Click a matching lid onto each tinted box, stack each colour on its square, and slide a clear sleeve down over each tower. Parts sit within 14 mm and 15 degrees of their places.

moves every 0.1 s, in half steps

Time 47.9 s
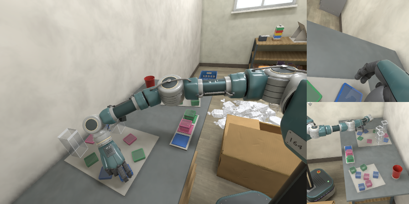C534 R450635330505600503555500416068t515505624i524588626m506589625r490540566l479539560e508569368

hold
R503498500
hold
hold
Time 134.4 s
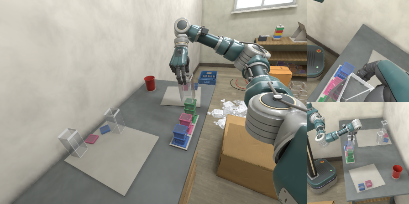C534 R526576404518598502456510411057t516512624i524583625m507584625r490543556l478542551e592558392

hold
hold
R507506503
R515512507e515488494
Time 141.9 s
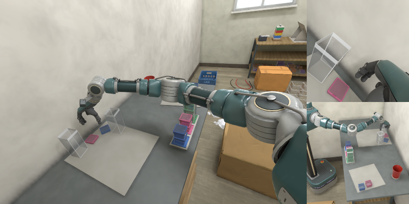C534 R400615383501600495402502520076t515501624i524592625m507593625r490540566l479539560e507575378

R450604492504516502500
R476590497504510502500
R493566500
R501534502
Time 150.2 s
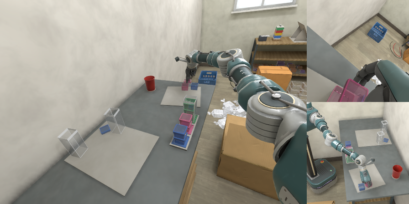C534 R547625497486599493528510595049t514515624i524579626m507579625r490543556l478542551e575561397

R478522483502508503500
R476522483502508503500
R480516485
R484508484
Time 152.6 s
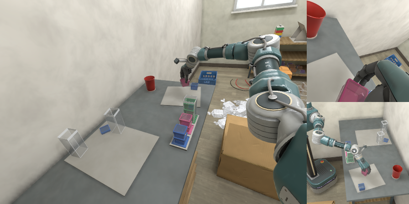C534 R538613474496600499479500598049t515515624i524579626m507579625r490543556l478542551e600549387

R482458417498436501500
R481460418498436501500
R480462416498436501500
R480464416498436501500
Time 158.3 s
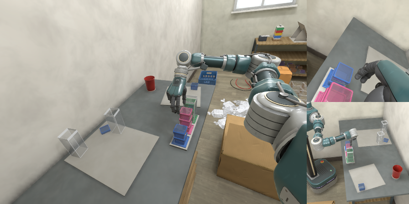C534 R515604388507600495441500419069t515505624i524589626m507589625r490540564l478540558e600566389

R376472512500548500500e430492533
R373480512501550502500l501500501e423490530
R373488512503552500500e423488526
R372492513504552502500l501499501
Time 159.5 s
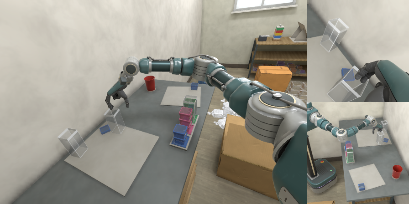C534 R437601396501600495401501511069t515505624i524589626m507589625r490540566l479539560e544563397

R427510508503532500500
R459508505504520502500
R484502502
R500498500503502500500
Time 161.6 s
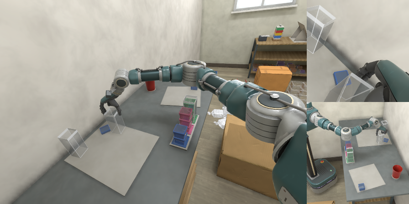C534 R427612397500600497404501527075t514502624i524592626m506592625r490540566l479539560e535566394

R503498498
hold
Rt501504500i500498500m500497500
Rt501506500i500496500m500495500
Rm500495500
Rt500506500i500496500m500495500
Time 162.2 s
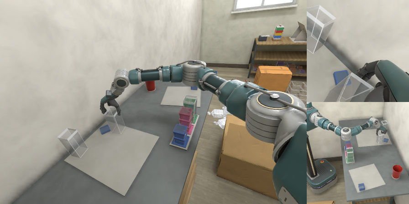C534 R427612397500600497404501527066t515507624i524589626m506587625r490540566l479539560e535566394

Rt500505500i500496500m500495500
Rt500505500i500496500m500495500
Rt500505500i500496500m500495500
Rt499500500i500496500m500501500
Ri500496500
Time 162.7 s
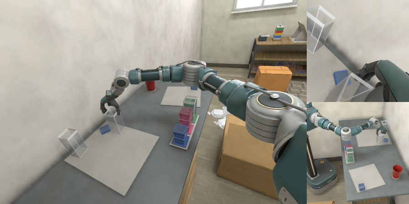C534 R427612397500600497404501527059t515510624i524584626m506584625r490540566l479539560e535566394

Rt500506500i500498500m500497500l500500499
Rt501514499i499496500m500493499r500500497l500500497
Rt502520498i499493499m500490498l501500497
R505494497r500500497
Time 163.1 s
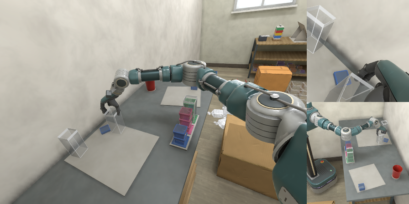C534 R427612397500600497404501527057t515511624i523584626m506583625r490540564l479539558e535566394

R518474494500494500500t502519498i500491499m500490498r500500497l501501497
R539450492499484498500
R573434489497470500500t501519498r500500497
R603430483496456498500r500501497l500500498
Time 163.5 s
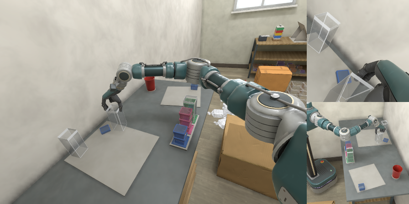C534 R434604396501600496401502516057t516511624i524583625m506583625r490540561l479540555e541564396

R624432481495448496500
R627436478497444495500r500501497l500500498e586494510
R629442477495442493500e578502506
R630448476495440493500e574506501
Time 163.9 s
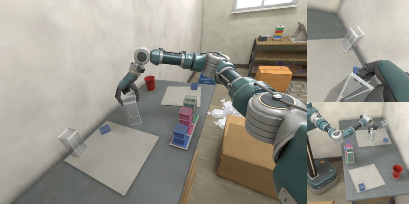C534 R460591393506600495402505479057t516511624i524583625m506583625r490541558l479540553e560562398

R633450476495440493500m500491499r500501499l500501499e569504497
R635454475497440492500e561508496
R636456474497440492500
R636458474499438491500r499501499l500501499
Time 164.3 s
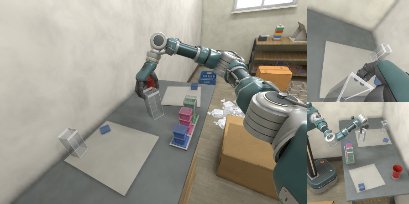C534 R487582388512599496420507441057t516511624i524583625m506583625r490542557l478541552e574563397

R633462476500440493500
R624470478500444493500
R600484482500456493500
R571494486500468493500
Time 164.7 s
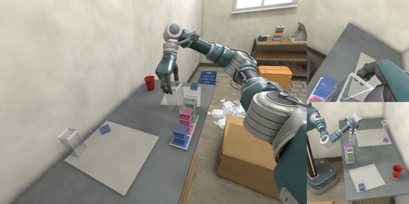C534 R511575385516599502448510415057t516511624i524583625m506583625r489543556l478542551e584564395

R536500492499482496500
R511500495
R500500497
hold
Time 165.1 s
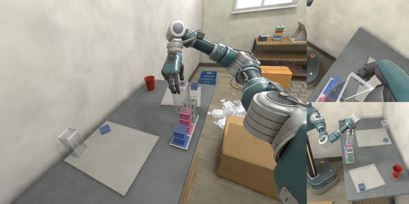C534 R516575384517598502455510411057t516511624i524583625m506583625r489543556l478542551e586565395

R500500497
hold
R500502497
R499502498
R499502498
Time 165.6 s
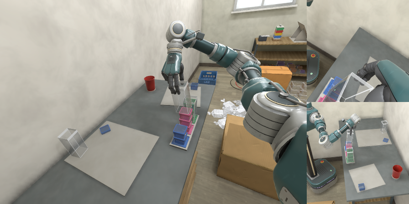C534 R516576384518598502455510412057t516511624i524583625m506583625r489543556l478542551e586565395

hold
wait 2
R508506501503498500500
R513512505504498502500
R512514503
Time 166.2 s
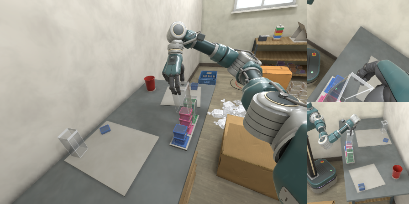C534 R517577385517598504455511411057t516511624i524583625m506583625r489543556l478542551e588565394

R507512500
R512508499
R520506500
R516512498
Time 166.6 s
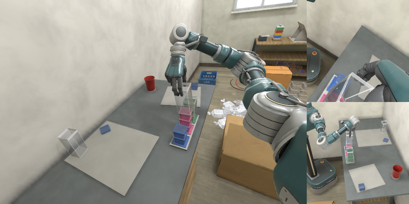C534 R520579386517599504455511411057t516511624i524583625m506583625r489543556l478542551e591566393

R502524496
R487538495
R479544495
R483534497
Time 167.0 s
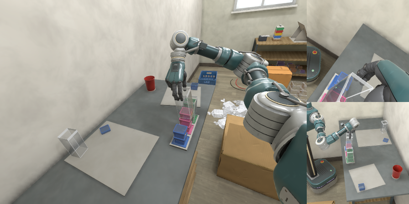C534 R519586385517598504455511411057t516511624i524583625m506583625r489543556l478542551e592566392

R496520498501498502500
R512510499
R523506501
R516514501
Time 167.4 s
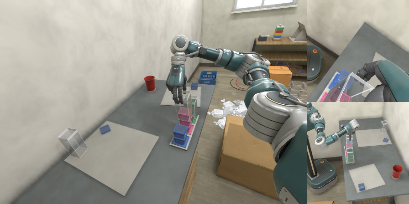C534 R520590386516599504456511411057t516511624i524583625m506583625r489543556l478542551e595567391

R500526497
R487538495
R479542495
R482534496
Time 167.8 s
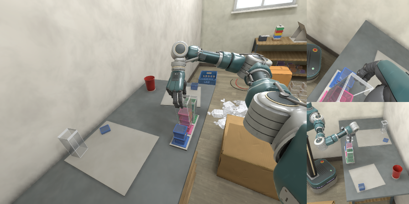C534 R519596385516599504456511411057t516511624i524583625m506583625r489543556l478542551e595567391

R493522497
R512510499
R523506501
R520512500500500503500
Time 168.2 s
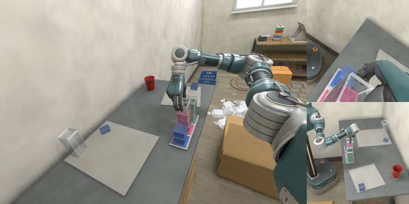C534 R520600385516599504456511411057t516511624i524583625m506583625r489543556l478542551e597567390

R508524501499500506500
R501534502497500507500
R500538500497500507500
R500530500
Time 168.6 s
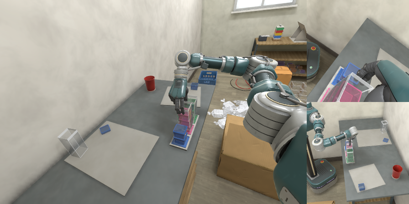C534 R521606386512599503456508411057t516511624i524583625m506583625r489543556l478542551e601569388

R499518498
R493508497
R489504495
R498504497499498506500
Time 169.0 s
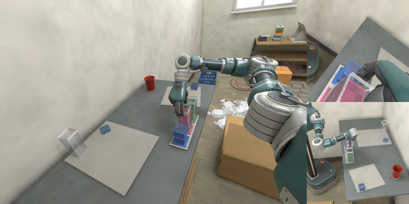C534 R520609386511599503456507411057t516511624i524583625m506583625r489543556l478542551e600569389

R510506500497500510500
R521508502497500512500
R522506504497500512500e533442484
R513504501
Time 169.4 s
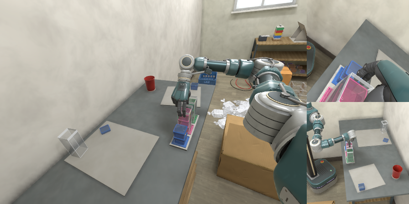C534 R523610386503600500456501410057t516511624i524583625m506583625r489543556l478542551e606567385

R504502499
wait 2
Rt502514499i499494500m500493499
Rt501505500i500498500m500497500
Rt500499500i500501500m500501500
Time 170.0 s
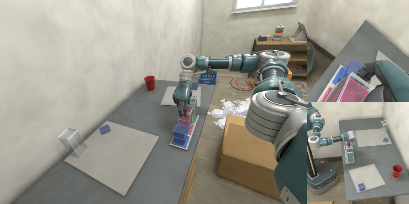C534 R524610386503600500456501410059t516510624i524584625m506584625r489543556l478542551e607563385

Rt500499500i500501500
Rt500498500i500502500m500502500
Rt500498500i500502500m500502500
Rt500495500i500504500m500505500r500499501l500499501
Rt500496500i500503500m500503500r501497503
Rr500498506l501498505
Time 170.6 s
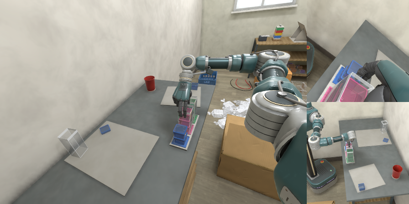C534 R524611387503600500456501410068t516506624i524588625m507589625r490541557l478541552e607563385

Rr500499504l501499504
R500496497t499500500r500500503
R499476498r500500502l501499503
R496454498500502500500r500500502
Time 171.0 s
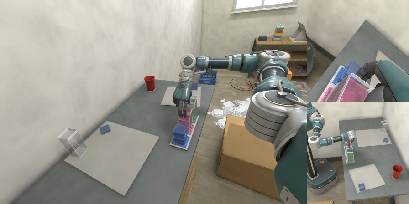C534 R524609387503600500455501410069t515505624i524589625m507589625r490540562l478539556e607563385

R478450501500510500500r500500502l501499503
R455462503500524500500r500500502l500500502
R421482507499540498500r500500502
R397498510499554498500r500500502
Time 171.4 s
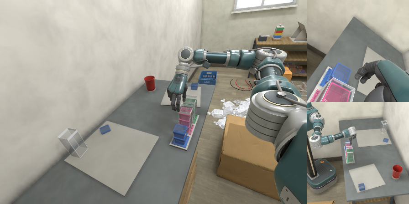C534 R515601388503600499442501419069t515505624i524589625m507589625r490540565l479539559e603560387

R383512512500562500500
R379520513501564502500
R379526513501564502500
R380530512501564502500e427492525
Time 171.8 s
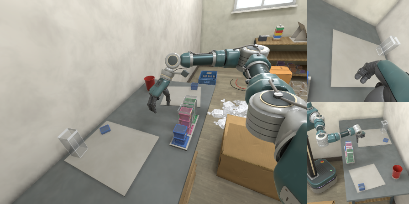C534 R491605390503600498413502451068t515505624i524589625m507589625r490540566l479539559e590557393

R380532512501564502500e419498524
R380534512500564503500
R380536512500564503500
R383536512501564502500
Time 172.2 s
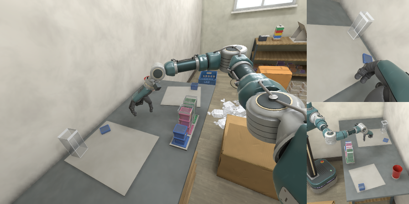C534 R467613393502600496400502494068t515505624i524589625m507589625r490540566l479539559e572556397

R383538512501564502500
R383540512501564502500
R383540512501562502500
R383540512503562500500
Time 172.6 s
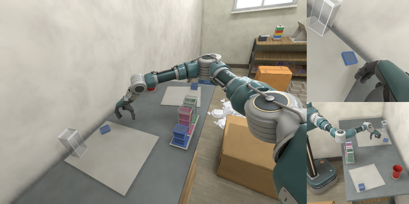C534 R443621395501600496407502537068t515505624i524589625m507589625r490540566l479539559e549563397

R386540512503564500500
R388542511504564502500e361544449
R390542512504560502500e362540434
R398538512504556502500e367534420
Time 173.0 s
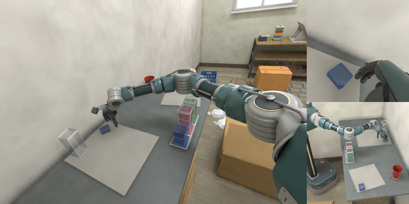C534 R419629398499600498431501572068t515505624i524589625m507589625r490540566l479539559e521573388

R423532509501546502500e387526424
R447522506503532500500
R475510503503516500500
hold
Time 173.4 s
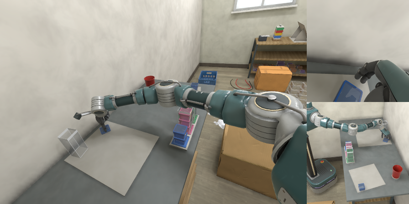C534 R406635399498600499450500587068t515505624i524589625m507589625r490540566l479539559e504576375

R503498500
hold
R502502499
R502514499
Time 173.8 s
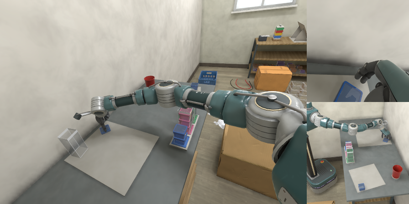C534 R406635399498600499450499587068t515505624i524589625m507589625r490540566l479539559e504576375

R503526500
R502528499
R502518499
R503508498
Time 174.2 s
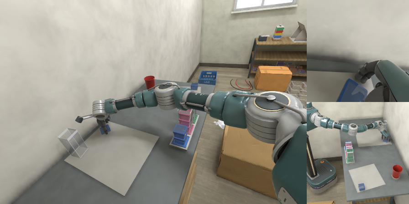C534 R406640399498600499450499587068t515505624i524589625m507589625r490540566l479539559e504579374

hold
hold
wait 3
R504494499
hold
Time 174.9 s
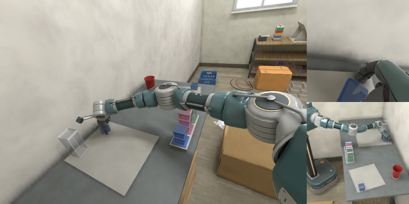C534 R406640399498600499450499587068t515505624i524589625m507589625r490540566l479539559e504579374

hold
hold
Rt500502500i499497500m500497500
Rt500505500i499494500m500495500
Rm500495500
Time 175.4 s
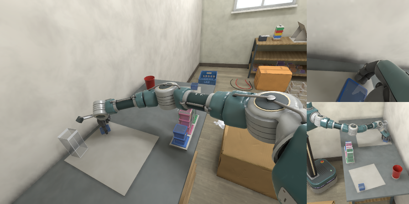C534 R406640400498600499450499587062t515508624i523585625m507585625r490540566l479539559e504579374

Rt500504500i500495500m500495500
Rt500504500i500495500m500495500
Rt500504500i500495500m500495500
Rt500504500i500495500m500495500
Rt500499500i501500500m500498500
